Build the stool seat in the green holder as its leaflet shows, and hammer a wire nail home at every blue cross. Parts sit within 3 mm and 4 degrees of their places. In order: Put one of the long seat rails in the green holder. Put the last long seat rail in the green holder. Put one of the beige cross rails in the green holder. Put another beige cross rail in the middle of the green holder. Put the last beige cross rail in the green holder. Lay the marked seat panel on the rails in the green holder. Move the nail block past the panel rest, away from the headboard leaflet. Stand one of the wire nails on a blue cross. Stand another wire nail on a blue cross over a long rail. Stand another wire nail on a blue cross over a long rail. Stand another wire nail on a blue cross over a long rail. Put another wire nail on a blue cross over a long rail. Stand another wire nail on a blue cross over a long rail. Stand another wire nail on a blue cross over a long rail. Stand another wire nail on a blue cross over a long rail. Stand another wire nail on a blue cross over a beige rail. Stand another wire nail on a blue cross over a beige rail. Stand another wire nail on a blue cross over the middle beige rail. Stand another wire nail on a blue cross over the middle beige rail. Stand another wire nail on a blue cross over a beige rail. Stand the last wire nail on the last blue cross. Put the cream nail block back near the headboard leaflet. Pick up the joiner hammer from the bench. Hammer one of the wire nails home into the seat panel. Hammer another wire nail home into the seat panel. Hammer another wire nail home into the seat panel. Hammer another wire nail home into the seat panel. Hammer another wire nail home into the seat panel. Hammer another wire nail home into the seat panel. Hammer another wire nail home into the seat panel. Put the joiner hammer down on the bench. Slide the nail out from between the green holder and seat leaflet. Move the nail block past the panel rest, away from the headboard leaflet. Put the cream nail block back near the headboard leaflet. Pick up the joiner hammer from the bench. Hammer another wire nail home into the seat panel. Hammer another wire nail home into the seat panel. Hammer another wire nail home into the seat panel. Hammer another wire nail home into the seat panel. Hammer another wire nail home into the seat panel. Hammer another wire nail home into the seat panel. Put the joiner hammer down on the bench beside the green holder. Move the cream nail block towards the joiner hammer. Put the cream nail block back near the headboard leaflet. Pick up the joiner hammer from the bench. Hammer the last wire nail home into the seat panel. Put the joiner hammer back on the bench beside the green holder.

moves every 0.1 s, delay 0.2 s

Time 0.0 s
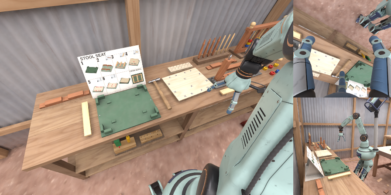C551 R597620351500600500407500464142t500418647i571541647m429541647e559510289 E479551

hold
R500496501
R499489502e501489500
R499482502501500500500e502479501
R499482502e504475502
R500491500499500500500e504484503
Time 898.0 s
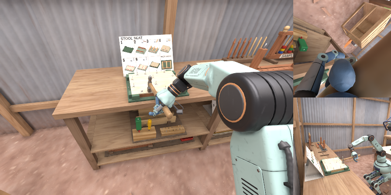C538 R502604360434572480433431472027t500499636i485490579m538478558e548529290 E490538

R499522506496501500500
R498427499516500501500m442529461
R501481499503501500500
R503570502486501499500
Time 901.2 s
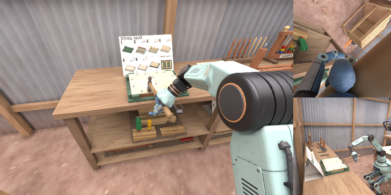C538 R502604360434572480433431472027t500499636i485489580m538478558e548529290 E490538

R500520505496501500500
R498425499517500500500
R501480499503501500500
R503572502485501499500
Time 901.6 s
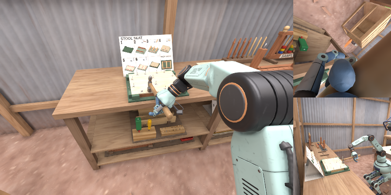C538 R502604360433572481433431472027t500499636i485489579m538478558e548529290 E490538

R500522504495500500500
R498426498516500501500
R501480498503501500500
R503571503485501499500
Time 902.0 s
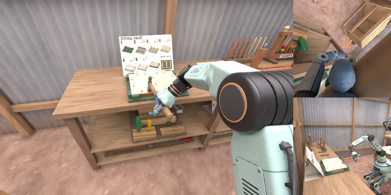C538 R502604360434572480433431472027t500499636i485489579m538478558e548529290 E490538

R500521505495500500500
R498426498516500500500m443530461
R501479498503501500500
R503574503485502499500
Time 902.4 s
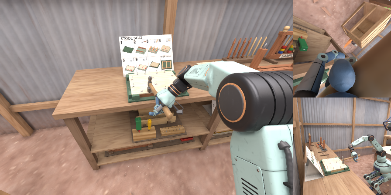C538 R502609361434571478434430474027t500499636i485490579m538478558e548529291 E490538

R500537507493501500500
R499445501512500500500
R501447499
R501497501500501500500
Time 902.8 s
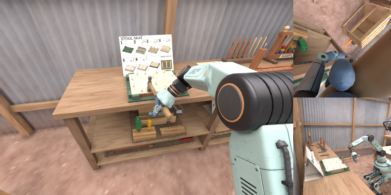C538 R502607361434572479434431472027t500499636i485489579m538478558e548530291 E490538

R500523504496501500500
R501521502497501500500
R501513499499500500500
R501508500500500500500i531523441
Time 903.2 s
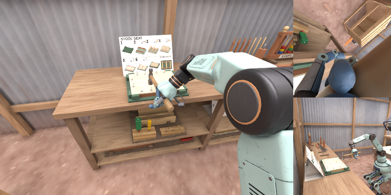C538 R502599362434573482433432471027t500499636i484489579m538478558e548528290 E490538

R500505500
R501504500501500499500
hold
hold
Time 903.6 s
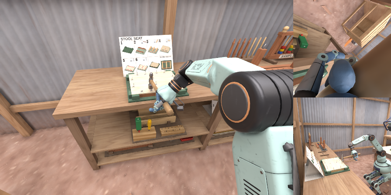C538 R502604362433572480433430474027t500499636i484490579m538478558e548531293 E490538

R500501500
Ri531523441
hold
hold
R500493502500501500500
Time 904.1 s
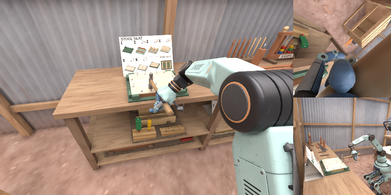C538 R503604362434572480433431473027t500499636i484490579m538478558e548530293 E490538

R501486505
R502489512502501500500
R503497517
R503504515503500500500
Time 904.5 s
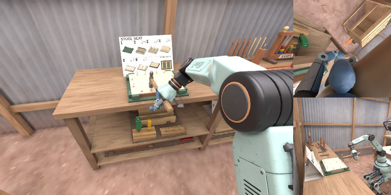C538 R503601364434572480433431474027t500499636i484489579m538478558e548530293 E490538

R502508509
R501509503
R501510501
R500510500503501500500i530524441
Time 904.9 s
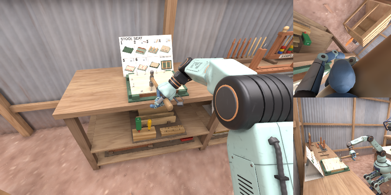C538 R504604369434572480433431474027t500499636i484489579m538478558e549535297 E490538

R500509500
hold
R501500500
hold
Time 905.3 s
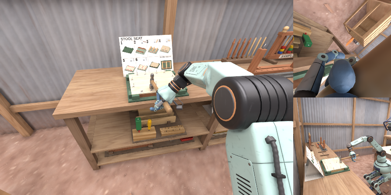C538 R504608369433572481433431474027t500499636i484489579m538478558e549536298 E490538

R500499500503500500500
hold
hold
hold
R501501501
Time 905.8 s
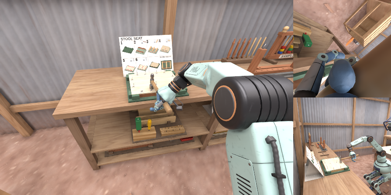C538 R504608369433572481433431474027t500499636i484489579m538478558e549536298 E490538

R501503501
R500502500
hold
hold
hold
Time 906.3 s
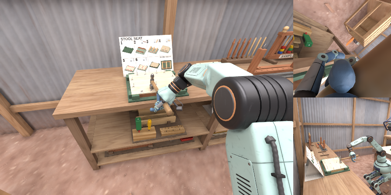C538 R504609369433572482433431473027t500499636i484489579m538478558e549536298 E490538

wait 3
R500490500
R500481500
R501478500m442530461
R501480500
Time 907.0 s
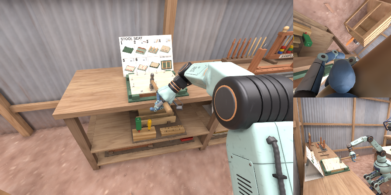C538 R504607369433572482433431473027t500499636i484489579m538478558e549535298 E490538

R500488501
hold
hold
hold
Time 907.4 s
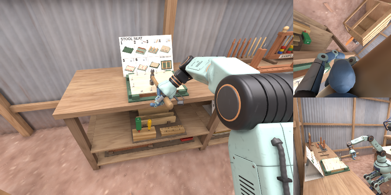C538 R504601369433572482433431474027t500499636i484489579m538478558e549534296 E490538

R499495494
R497491488501500499500
R497489486
R498492488501500499500
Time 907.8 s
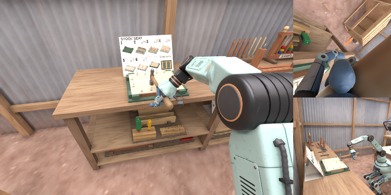C538 R503600367433572481433431474027t500499636i484489579m538478558e549533295 E490538

R499495493
hold
hold
R499466497511499500500
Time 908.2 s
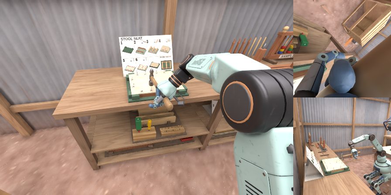C538 R502597363434572480432431475027t500499636i484489579m538478558e548530292 E490538

R498449494517499500500i531524441m442529461
R501515496502500499500
R503583504486501499500
R500522505497500500500
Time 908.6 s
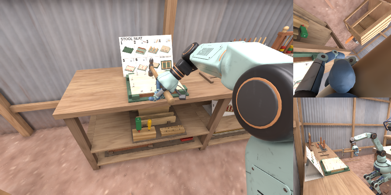C538 R502586362433574488433434467027t500499636i484490579m538478558e548524285 E490538

R498431496516500501500
R499481495502500500500
R503568504486500499500
R500523506495500500500
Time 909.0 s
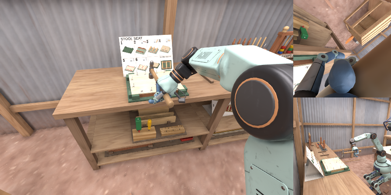C538 R502587362433573489433434467027t500499636i484490578m538478558e548525286 E490538

R498430496515500500500
R500481494502500499500
R503568504486500499500
R500522507495500500500
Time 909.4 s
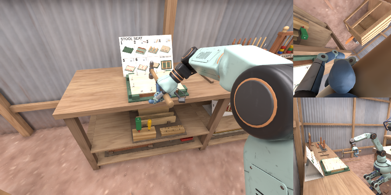C538 R502587363433574488433434467027t500499636i484490578m538478558e548525287 E490538

R498430497515500501500
R499481494503500500500m442529462
R503571504485500499500i531524442
R501538508492500500500
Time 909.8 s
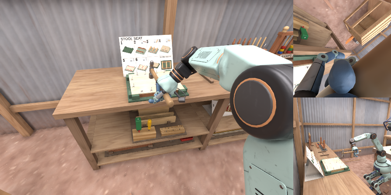C538 R502587363433574488433434467027t500499636i484490578m538478558e548525287 E490538

R499452500511500501500
R498455495507500500500
R500500501499500499500
R501523504495500500500
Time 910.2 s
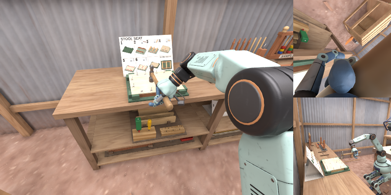C538 R502595363433573485433432471027t500499636i484489578m538478558e548527289 E490538

R501520501497500500500
R501513500499500500500
R501508500
R501506501
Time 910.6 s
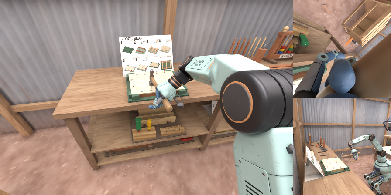C538 R502600363434572480432431475027t500499636i484489578m538478558e548530292 E490538

R500504500502500499500
R500502500
hold
hold
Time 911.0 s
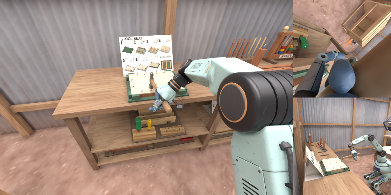C538 R502603363434572479432430476027t500499636i484489578m538478558e548531293 E490538

R501498500503500500500m442528462
Ri530524442
hold
hold
R500501500
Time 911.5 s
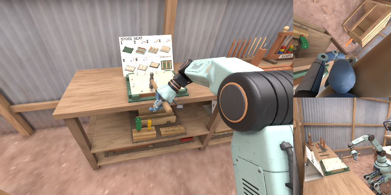C538 R502603363434572479432430476027t500499636i484489578m538478558e548531293 E490538

R500503500
R500502500
hold
hold
hold
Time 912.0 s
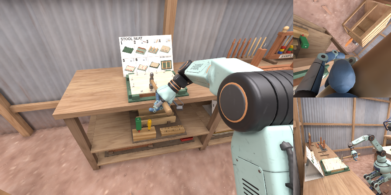C538 R502604363434572480432431475027t500499636i484489578m538478558e548531293 E490538

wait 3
R499458497509499501500
R498434494514498501500
R501507495500499500500
R502585502483501500500
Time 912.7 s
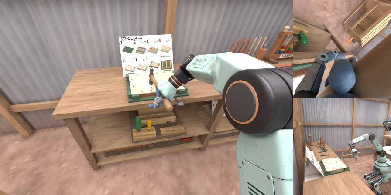C538 R502593362433572485433432470027t500499636i484489578m538478558e548528289 E490538

R500522505496500500500
R499430496515500500500i530524443
R499484495499500500500m441528462
R503573502483500499500
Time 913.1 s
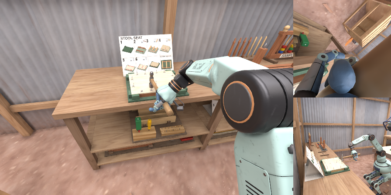C538 R502598362433572484433432470027t500499636i484489578m538478558e548529291 E490538

R500523506495500500500
R498428497515500500500
R499484495499500500500
R503571502483500499500
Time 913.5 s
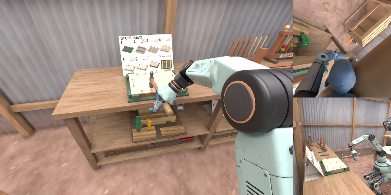C538 R502598362433572485433432470027t500499636i485489578m538478558e548529290 E490538

R500522505494500500500
R498428497514500501500
R499483496499500500500
R503571502483500499500
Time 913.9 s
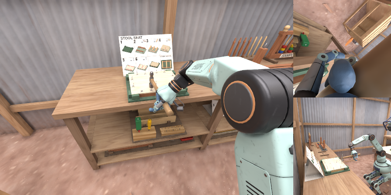C538 R502598362433572484433432470027t500499636i485489578m539478558e548529290 E490538

R500521505495500500500
R498427497515499500500
R498483495499499500500
R503571502483500500500
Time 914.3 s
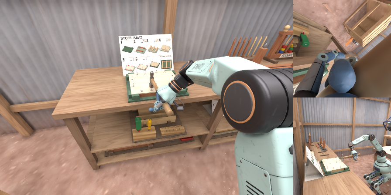C538 R502598362433573484433432470027t500499636i485489578m539478558e548529291 E490538

R501521505495500501500
R499428497515500500500
R498483495499500499500
R502572502483500499500
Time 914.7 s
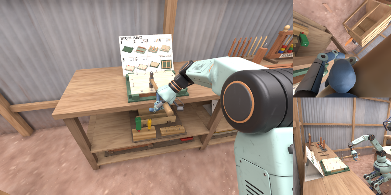C538 R502598362433572484434431470027t500499636i485489578m539478558e548529291 E490538

R500522505494500501500
R499426497515500501500
R499482495499500500500
R503573502482500499500
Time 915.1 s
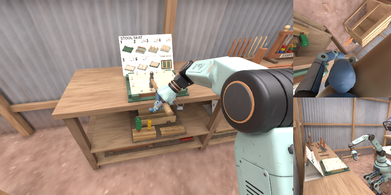C538 R502604362433572482433431472027t500499636i485489578m539478558e548529290 E490538

R500522505494500500500
R498427497515500500500
R499482495500500500500
R503571502483500499500
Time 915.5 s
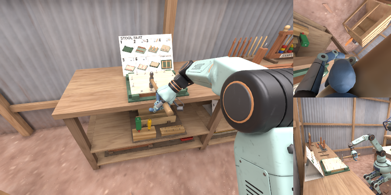C538 R502598362433572484433432470027t500499636i485489578m539478558e548530291 E490538

R501522505494500500500
R498428497515500501500
R498483495500499500500
R503572502483500499500
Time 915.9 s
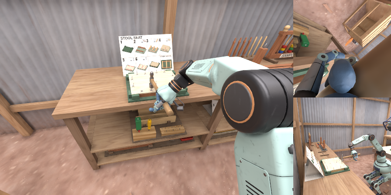C538 R502598362433572484433432471027t500499636i485489578m539478558e548529291 E490538

R500520505495500500500
R499427497515500500500
R499483496500500500500
R503572502483500500500
